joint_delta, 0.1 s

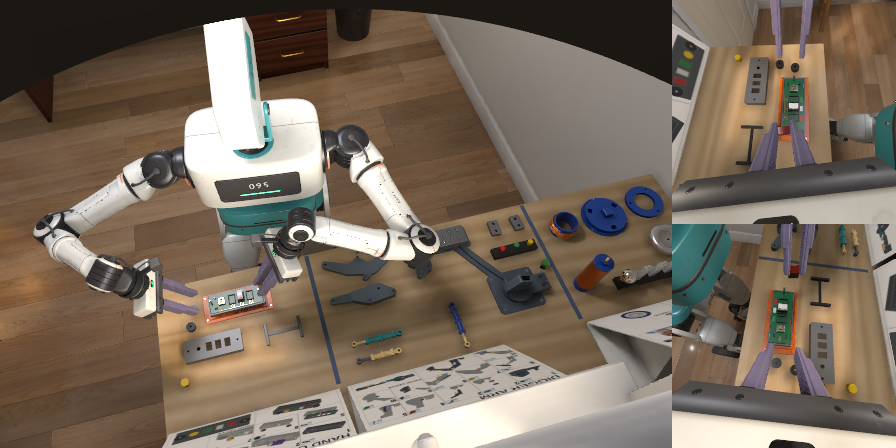R joints 47 68 -30 123 -71 93 -42, 348 -210 852, -3 50 -87, 100 7 0, 39. L joints 76 27 -63 129 -100 86 24, 335 -31 863, 14 -48 -87, -96 -28 0, 21. Torso joints 203. Base. Camera 877 108 2062, -50 5 -86, 13 99 -2

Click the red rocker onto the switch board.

L483455471466484475436479 B500500500
